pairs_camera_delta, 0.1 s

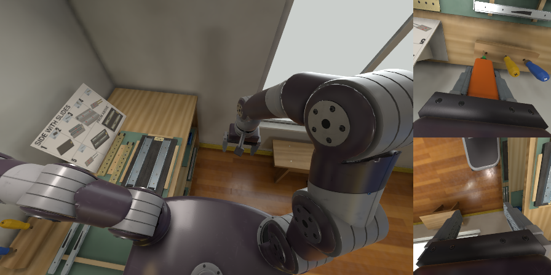R 121 44 639, 0 56 83, -99 -12 8, 94. L -719 212 633, -13 52 84, -21 81 -54, 46. Base. Camera 888, 0 -56 -83

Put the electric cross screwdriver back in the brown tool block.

R: position x=+1 y=+0 z=+0 | L: position x=-17 y=+8 z=-7 rotation rx=-0.2 ry=-0.6 rz=+0.3 grip=-6 | base forward=+0 left=+0 turn_left=+0.0
